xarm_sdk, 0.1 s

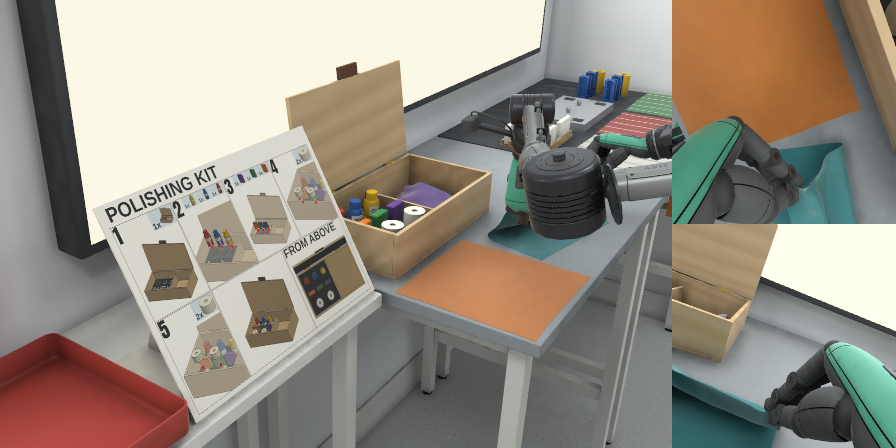R 449 -238 882, 46 26 -85, 89 -15 43, 0, tips 16 43 125, 24 49 125, 6 50 126, -10 43 56, -22 42 51. L 494 -20 881, 16 -72 -68, 21 -65 73, 0, tips 14 -42 124, 24 -49 125, 6 -49 126, -10 -43 56, -22 -42 51. Base. Camera 36 1218 1439, 53 -74 -42, -81 -58 0
right.set_servo_cartesian([449.3, -238.5, 881.6, 153.1, -17.5, 89.0])
right.set_gripper_position(0)
right.move_thumb(15.5, 43.2, 125.4)
right.move_index(24.5, 49.1, 125.4)
right.move_middle(6.4, 50.4, 126.2)
right.move_ring(-10.0, 42.7, 56.1)
right.move_little(-21.7, 41.7, 50.5)
left.set_servo_cartesian([493.8, -19.8, 881.3, 132.7, 2.8, 15.0])
left.set_gripper_position(0)
left.move_thumb(14.5, -41.6, 124.3)
left.move_index(24.0, -49.0, 125.3)
left.move_middle(5.8, -49.3, 125.5)
left.move_ring(-10.2, -43.3, 56.0)
left.move_little(-21.9, -41.6, 50.6)
base.move(0.0, 0.0, 0.0)

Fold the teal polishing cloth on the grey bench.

right.set_servo_cartesian([436.3, -236.4, 867.6, 150.1, -17.1, 88.9])
right.move_thumb(15.9, 56.0, 121.2)
right.move_index(22.4, 43.2, 122.9)
right.move_middle(5.6, 44.3, 123.2)
right.move_ring(-10.2, 42.9, 56.0)
right.move_little(-21.3, 41.7, 50.4)
left.set_servo_cartesian([481.8, -18.6, 869.5, 134.7, 1.4, 17.5])
left.move_thumb(15.7, -51.4, 121.0)
left.move_index(22.3, -44.1, 123.6)
left.move_middle(5.5, -45.5, 123.5)
left.move_ring(-10.4, -43.5, 55.9)
left.move_little(-21.4, -41.4, 50.9)
base.move(0.0, 0.1, 0.0)
